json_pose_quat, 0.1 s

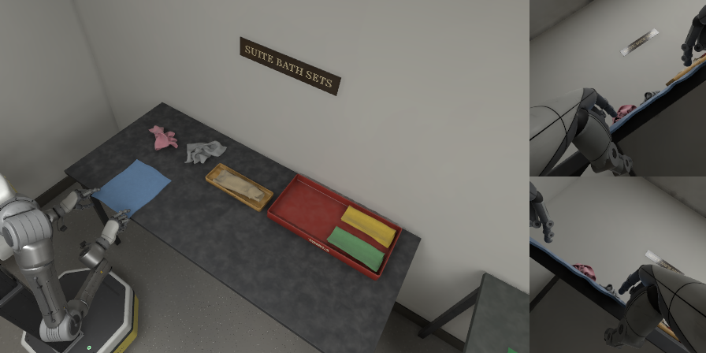R 396 -120 -13, 78 11 -62, 61 9 79, 43, tips 13 15 134, 16 101 135, 7 47 80, -11 43 71. L 396 101 -13, 78 -11 -62, -61 8 -79, 50, tips 12 -8 134, 16 -102 135, 7 -47 80, -11 -43 71. Base. Camera -22 -1105 1433, 55 32 -77, 56 -83 6
{"right": {"position": [0.396, -0.120, -0.013], "rotation": [0.288, 0.589, 0.679, 0.331], "gripper": 0.043, "thumb": [0.013, 0.015, 0.134], "index": [0.016, 0.101, 0.135], "middle": [0.007, 0.047, 0.080], "ring": [-0.011, 0.043, 0.071]}, "left": {"position": [0.396, 0.101, -0.013], "rotation": [0.286, -0.591, 0.677, -0.331], "gripper": 0.050, "thumb": [0.012, -0.008, 0.134], "index": [0.016, -0.102, 0.135], "middle": [0.007, -0.047, 0.080], "ring": [-0.011, -0.043, 0.071]}, "base": [0.000, 0.000, 0.000]}

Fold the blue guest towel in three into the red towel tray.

{"right": {"position": [0.401, -0.119, -0.004], "rotation": [0.288, 0.589, 0.678, 0.331], "gripper": 0.041, "thumb": [0.013, 0.017, 0.134], "ring": [-0.011, 0.043, 0.072]}, "left": {"position": [0.400, 0.101, -0.005], "rotation": [0.287, -0.591, 0.677, -0.331], "gripper": 0.048, "thumb": [0.013, -0.011, 0.134], "index": [0.017, -0.102, 0.135]}}
